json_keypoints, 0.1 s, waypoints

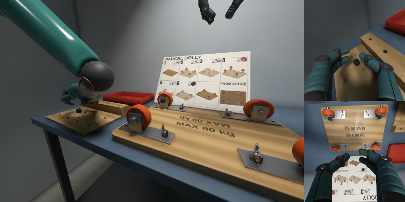R 510 -120 307, 1 0 -100, 30 95 0, 22, tips 0 -20 146, 12 18 147, -12 19 147. L 541 349 56, 50 76 -42, 67 -65 -37, 23, tips 0 21 145, 12 -20 146, -12 -19 147. Base. Camera 191 12 158, 96 12 -25, 13 -99 0
{"right": {"points": [508.8, -119.9, 427.5, 503.5, -139.5, 307.4, 515.9, -99.6, 307.6], "thumb": [0.0, -20.2, 145.6], "index": [11.5, 18.4, 146.7], "middle": [-11.5, 19.1, 146.5]}, "left": {"points": [480.9, 257.7, 105.6, 555.6, 334.7, 47.6, 526.8, 362.4, 63.4], "thumb": [0.0, 20.7, 145.4], "index": [11.5, -19.9, 146.4], "middle": [-11.5, -18.9, 146.5]}, "base": [0.0, 0.0, 0.000]}

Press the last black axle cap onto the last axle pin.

{"right": {"points": [509.2, -120.4, 427.3, 503.8, -139.3, 307.1, 516.1, -99.2, 307.6], "thumb": [0.0, -20.7, 145.3], "index": [11.5, 18.7, 146.8], "middle": [-11.5, 19.7, 146.3]}, "left": {"points": [480.5, 263.1, 83.6, 554.8, 339.6, 24.5, 526.2, 367.6, 40.5], "thumb": [0.0, 20.9, 145.7], "index": [11.5, -19.8, 146.4], "middle": [-11.5, -19.2, 146.7]}, "base": [-0.5, 0.3, 0.000]}
